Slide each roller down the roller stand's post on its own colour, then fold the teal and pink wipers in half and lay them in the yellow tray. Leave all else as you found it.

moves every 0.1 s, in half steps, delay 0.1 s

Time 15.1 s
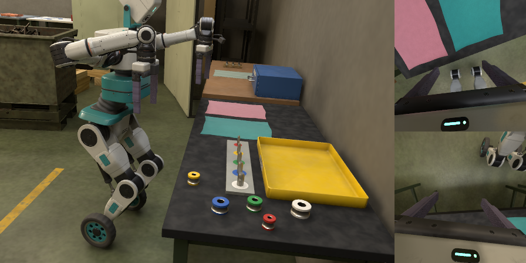C522 R454602562500600500530500595128e382556558 L508597668500600500470500405128e506545741

hold
B500500497
B500500489
B500500479
R498500499 B500500468
L498500499 B500500458
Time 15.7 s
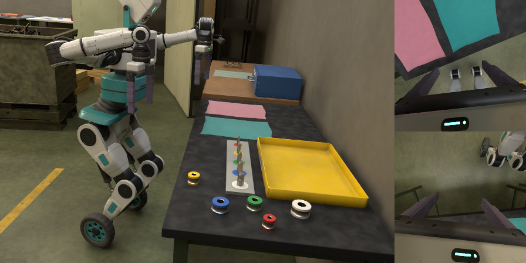C522 R446602559500600500536500593128e374556560 L507597662500600500464500407128e508545735

R498500499 L500500497 B500500448
B500500440
R498500499 B500500434
B500500429
B500500425
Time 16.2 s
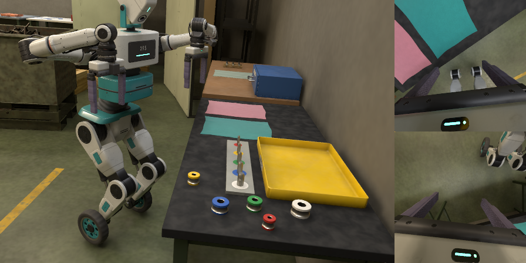C522 R413602552500600500556500583128e343557570 L496597638500600500444500417128e515545709

R499500502 L498500499 B500500422
B500500421
B500500422
R500500500 B500500424
B500500427
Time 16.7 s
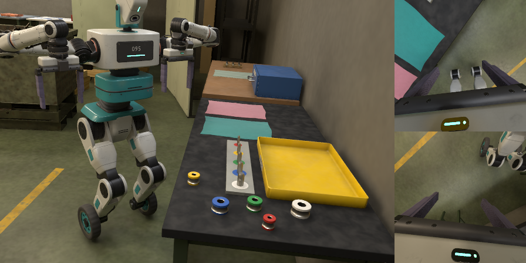C522 R370602555500600500578500563128e309557593 L475597613500600500422500437128e514545675

B500500432
B500500439
L502500501 B500500447
B500500455
R501500498 B500500464
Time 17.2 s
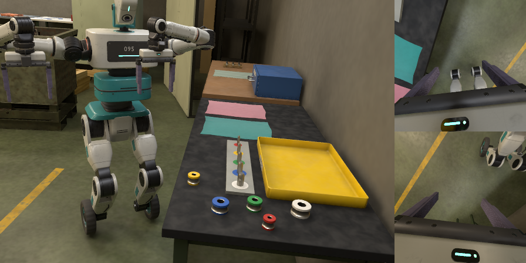C522 R340602566500600500590500544128e288557615 L455597599500600500410500456128e507545651

B500500475
R503500500 L502500501 B500500486
B501500495
B507500500
R501500498 B517500501
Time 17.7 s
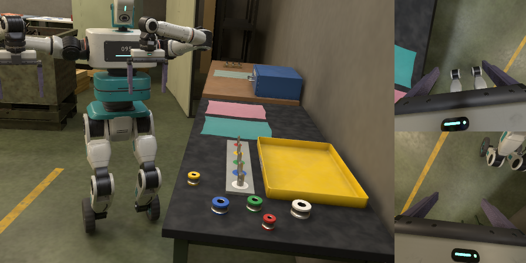C522 R334602568500600500592500539128e285557620 L451597596500600500408500461128e505545645

B528500500
L502502497 B537500499
B545500499
B552500499
B559500499
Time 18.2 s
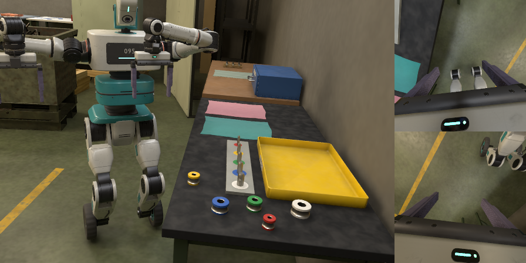C522 R343602549500600500592500539128e293556601 L459597576500600500408500461128e513545626

B563500499
B566500500
B567500500
B568500499
B566500499
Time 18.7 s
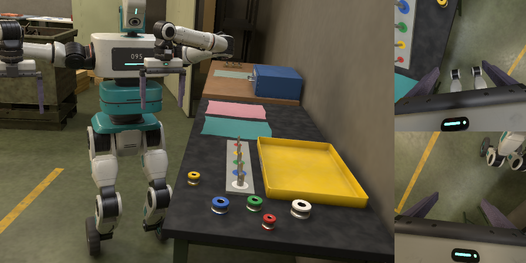C522 R357602515500600500592500539128e307556568 L473597543500600500408500461128e527545593

B563500499
B559500499
B553500500
B546500500
B538500500
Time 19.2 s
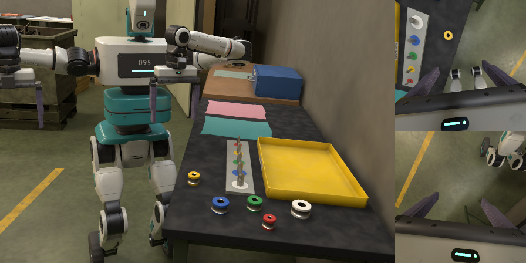C522 R368602487500600500592500539128e319556540 L485597514500600500408500461128e539545564

B529500499
B519500500
B509500500
B502500503
B499500509
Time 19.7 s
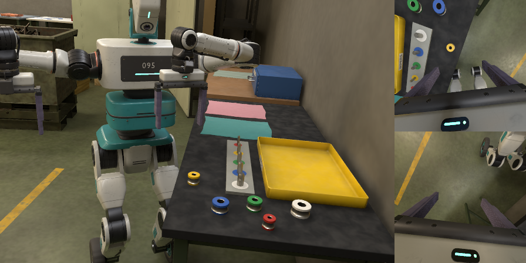C522 R372602478500600500592500539128e323556531 L488597506500600500408500461128e543545556

B499500517
B500500526
R503500500 L503500500 B501500534
B501500542
B501500549
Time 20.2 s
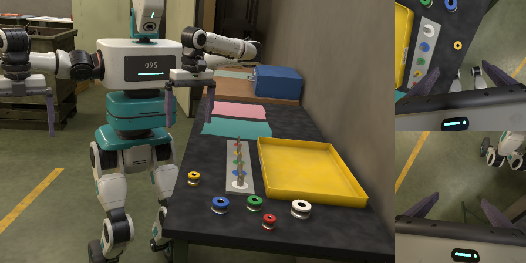C522 R386602472500600500587500549128e332556519 L499597512500600500413500451128e548545567

B500500556
B500500561
L500500503 B500500567
R503500500 B500500571
B500500575
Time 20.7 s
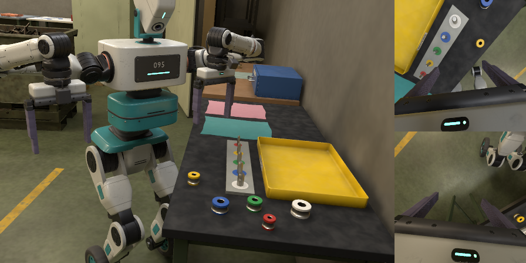C522 R420602463500600500573500568128e355556496 L519597529500600500427500432128e554545594

B500500578
B500500581
B500500582
B500500582
B500500582
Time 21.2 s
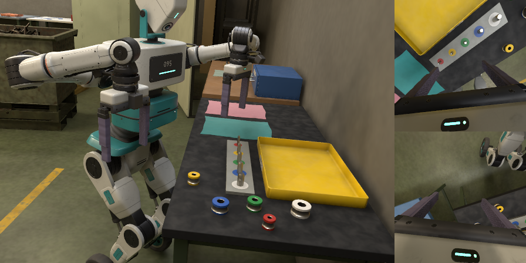C522 R464602464500600500549500587128e393556475 L539597556500600500451500413128e552545629

B500500581
B500500578
B500500575
L500500500 B500500571
B500500567
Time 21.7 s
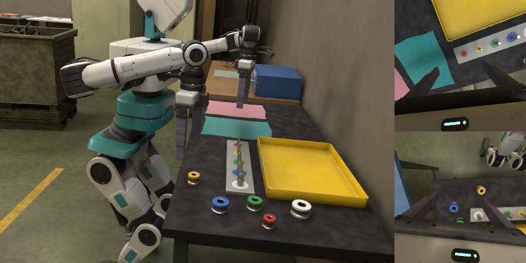C522 R500602475500600500525500597128e425556468 L548597584500600499475499403128e543545655

B500500561
R498500499 B500500555
B500500549
B500500542
L501500498 B500500534
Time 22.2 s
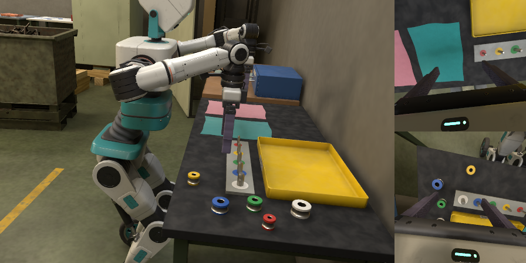C522 R528602492500600500502500600128e460556468 L550597609500600499498499400128e527546679

B500500526
R498500499 B500500518
R497500498 L500500497 B500500509
hold
hold
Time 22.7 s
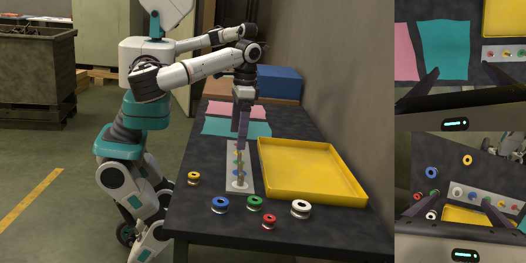C522 R534602497500600500496500600128e468556469 L550597615500600500504500400128e522546684

hold
hold
R495506487500516500495 L493504517500486500494
R491512471500532500490 L486508534500472500488
R490514466500538500500 L483508542500466500500
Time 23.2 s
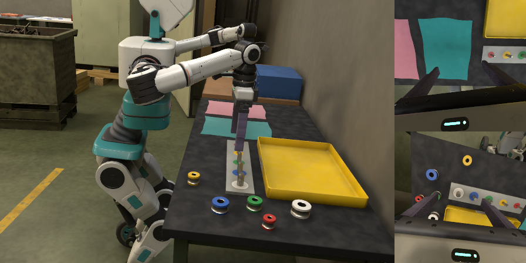C522 R533603494500600500508500600127e466559469 L548598619500600500514500401128e522546688

R489516468500538500487 L483508542500464500482
R487516466500538500500 L484508540500464500500
R487516466500538500495 L483508542500466500494
R490516466499538502500 L483510542500466503500
R490514466499536502495 L483510542500466503494
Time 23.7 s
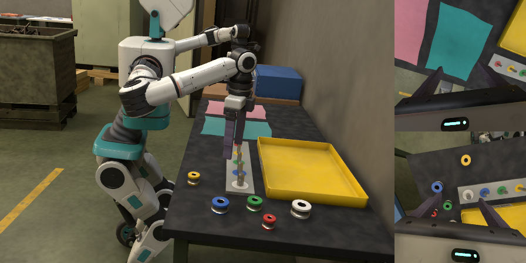C522 R530608485500600500543500590109e461567468 L544600630500600499546499411104e517547699

R489514468500536500500 L483510542500466500500
R487516466498538499495 L483508542500464500493
R487516466497538500500e482512497 L483508542502464501500
R490514466500538500495e481506499 L483508542502466501494
R490514466500538500500 L483508542500466500500
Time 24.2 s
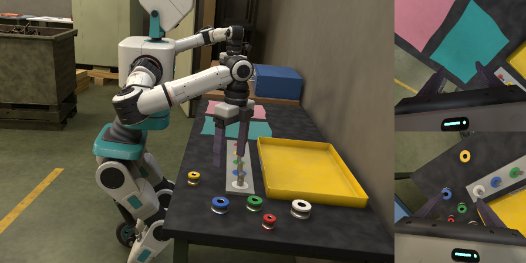C522 R527612475500600500572500570094e457571468 L539603641500600500572500431085e511548710

R489514468500536500495 L484510540500466500494
R489516468500536500500 L484510540502466501500
R489518468500538500495 L483508542502466501494e470498533
R489522470499538502500 L481508541500466500500
R491524471499538502495 L481508541500466500494
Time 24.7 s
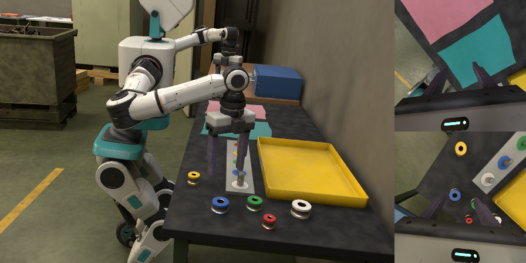C522 R523616467500600500592500540084e453575468 L534605652501600500591499458073e503549720

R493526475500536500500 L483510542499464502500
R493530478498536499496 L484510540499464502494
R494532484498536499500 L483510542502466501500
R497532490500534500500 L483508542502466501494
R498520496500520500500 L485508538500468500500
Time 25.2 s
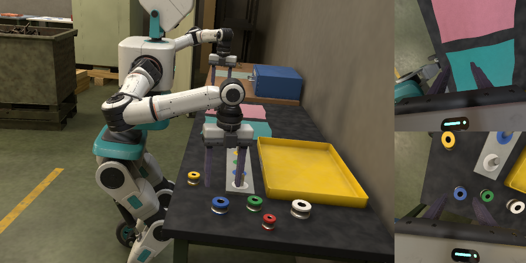C522 R522625462500600500600500507075e450577468 L529608664500600500600500490055e493552729

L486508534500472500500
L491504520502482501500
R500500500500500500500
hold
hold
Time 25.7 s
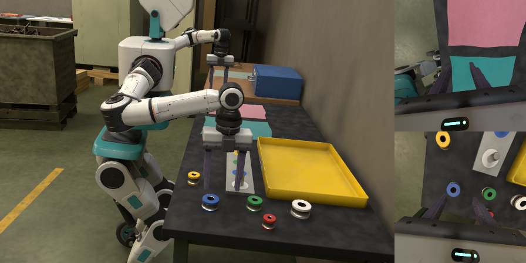C522 R522625461500600500600500504075e449577468 L528609668500600500600500504055e489553732

hold
R481500509
R461502517e462510505
R449510520e448508508 L500500500
R448520522e446508511
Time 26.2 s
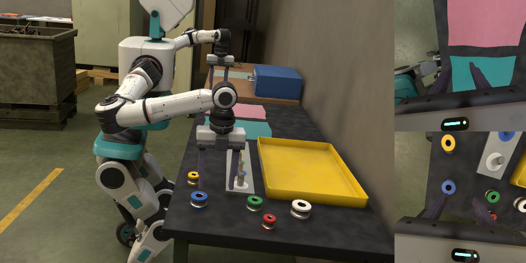C522 R515626464500600500600500504075e443579470 L527609668500600500600500504055e489553731

R465536515e454502509
R484550506
R496552502
R500546500
R500536500
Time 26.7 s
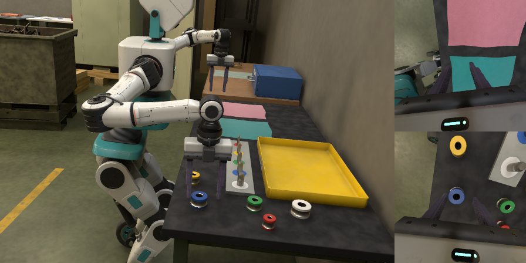C522 R510638466500600500600500504075e436579471 L528609668500600500600500504055e489553731

R500528500
R500516500
hold
R500500500
R500500500500500500460
R500500500500500500460
R500500500500500500460
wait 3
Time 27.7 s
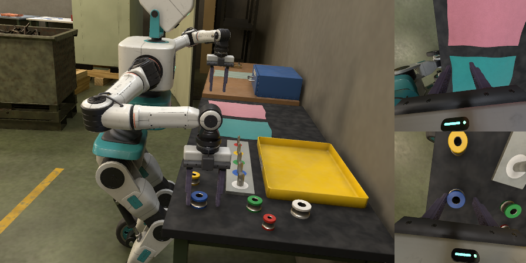C522 R510642466500600500600500504075e435579471 L528609668500600500600500504055e489553731

hold
R500500500500500500460
R503500500498500499460
R500500500500500500490
R500500500500500500490
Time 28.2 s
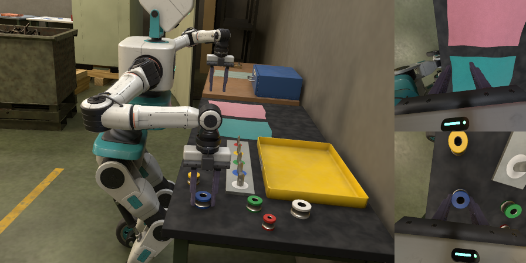C522 R510642466500600500600500504047e435579471 L528609668500600500600500504055e489553731

R502500501500500500490
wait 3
R500500500
hold
hold
R500470500500502500500
R502440501e508502499
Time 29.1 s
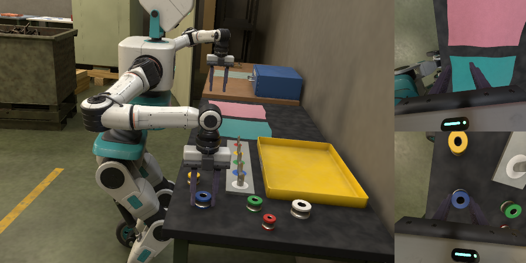C522 R510642467500600500600500504047e435579471 L528609668500600500600500504055e489553731

R505416506e516490494
R512406518e527468490
R529424542e536460486
R546450567e551466487
R554476580e561476489
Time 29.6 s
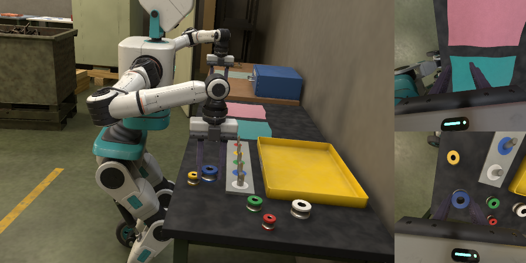C522 R514621473500600500600500503047e440574469 L527609668500600500600500504055e489553731

R558492585e571478493
R557500586
R557500586
R558498587
R557500586
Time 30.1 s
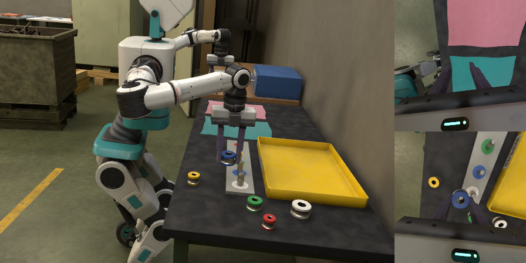C522 R531620498500600500600500503047e464566468 L528609668500600500600500504055e489553731

R554506580
R550512572
R533522550
R516530526
R506522509
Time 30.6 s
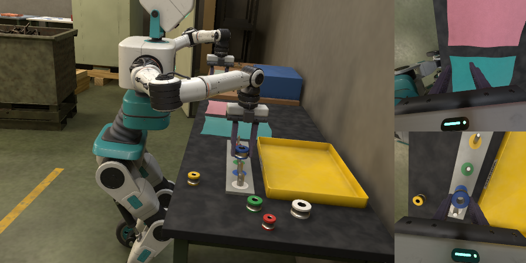C522 R542625514500600500600500503047e480562472 L528609668500600500600500504055e489553731

hold
hold
hold
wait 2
R499498494
R500500490
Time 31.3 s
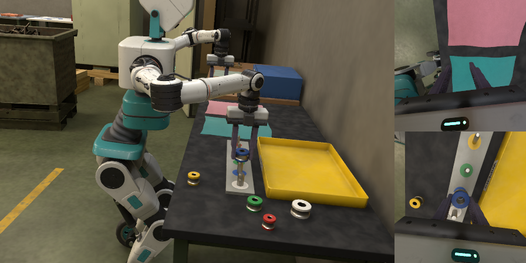C522 R542626514500600500600500503047e480563472 L528609668500600500600500504055e489553731

R499504492
R500508497
R500508500
R500508500
R500508500
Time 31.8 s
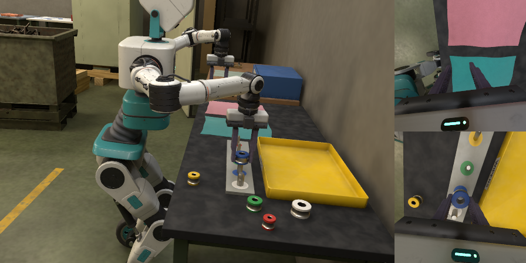C522 R542628513500600500600500503047e479563472 L528609668500600500600500504055e489553731

R499508502
R499510502
R500510500
R500508500
R500508500
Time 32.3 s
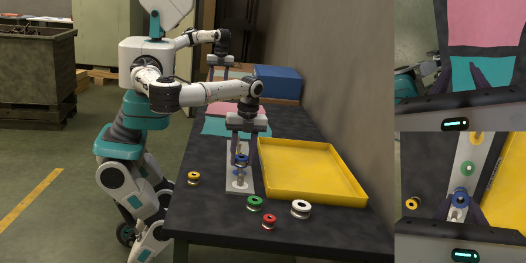C522 R542631513500600500600500503047e479564472 L528609668500600500600500504055e489553731

R500510500
R500510500
R500508500
R500508500
R500508500
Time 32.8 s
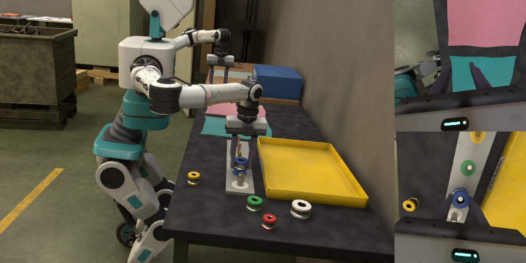C522 R542634513500600500600500503047e479565472 L528609668500600500600500504055e489553731

R500508500
R500508500
R500510500
R500510500
R500510500500500500515
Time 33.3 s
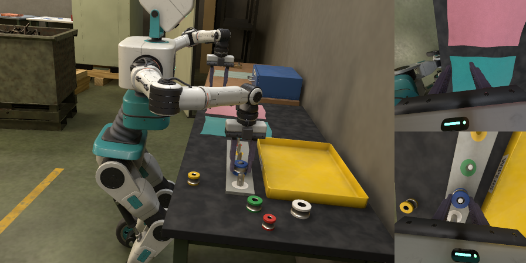C522 R542637513500600500600500503047e479565472 L528609668500600500600500504055e489553731

R500506500
R500502500
hold
hold
hold
R500474500 L500500500498500499500
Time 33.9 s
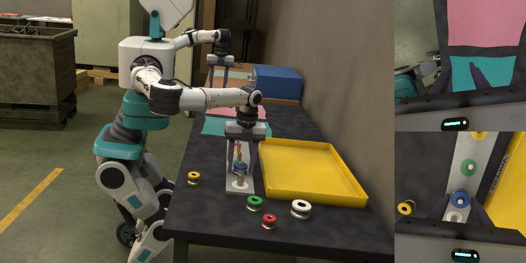C522 R542639513500600500600500503062e480565472 L528609668500600500600500504055e489553731

R498446499e499486502
R499424494e497480500 L500500503
R498416482e491480499
R500434448 L500500500
R500462417499500502504
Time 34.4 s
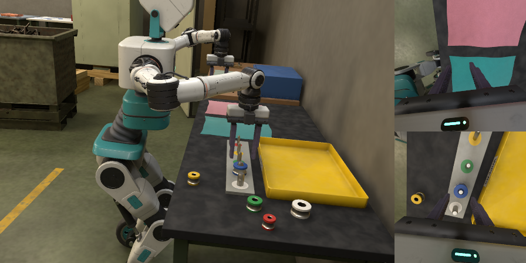C522 R542620508500600500600500503062e477562471 L528609669500600499600500504055e489554732

R500484400
R499492394500500500505
R499492394
R498494396
R499494401
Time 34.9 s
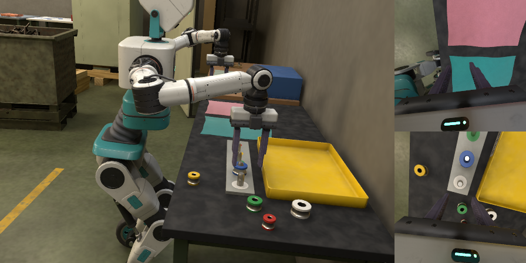C522 R542617483500600501600500503067e470564469 L528609668500600500600500504055e489553732

R500494407497498500500
R500496424497498500503
R501496447
R500498473
R500500493
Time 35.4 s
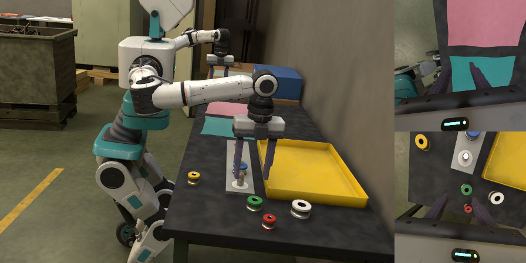C522 R542616463500600501600500504070e469564469 L528609668500600500600500504055e489553732

hold
hold
R500500500 B500500503
B500500512
B500500518
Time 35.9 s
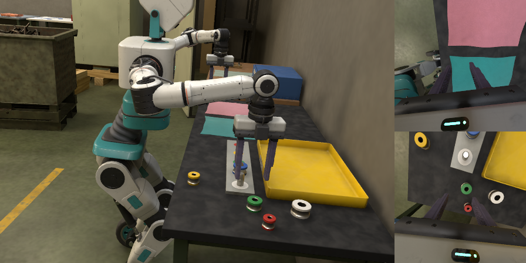C522 R542616463500600500600500505070e469564469 L527609669500600500600500505055e488553732

B500500514
hold
hold
hold
hold
